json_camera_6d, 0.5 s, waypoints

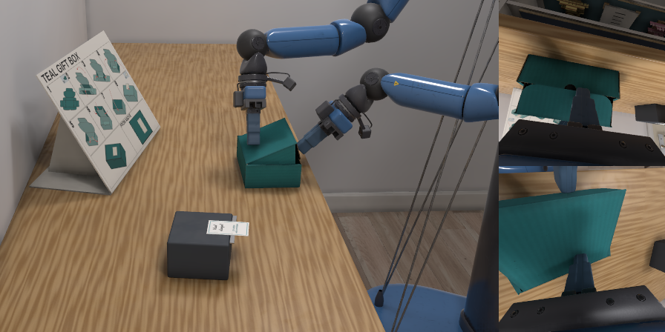R 10 -61 1603, 1 100 1, 12 1 -99, 0. L 127 -46 1617, -74 64 19, 12 41 -90, 0. Base. Camera 1492, 4 -91 -41
{"right": {"position": [0.010, -0.061, 1.603], "rotation": [0.992, -0.012, 0.125, 0.125, 0.009, -0.992], "gripper": 0.000}, "left": {"position": [0.127, -0.046, 1.617], "rotation": [0.658, 0.646, 0.386, 0.122, 0.415, -0.902], "gripper": 0.000}, "base": [0.000, 0.000, 0.000]}

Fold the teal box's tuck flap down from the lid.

{"right": {"position": [0.011, -0.045, 1.610], "rotation": [0.992, -0.013, 0.125, 0.125, 0.010, -0.992], "gripper": 0.000}, "left": {"position": [0.145, -0.061, 1.613], "rotation": [0.659, 0.645, 0.387, 0.122, 0.415, -0.901], "gripper": 0.000}, "base": [0.000, 0.000, 0.000]}
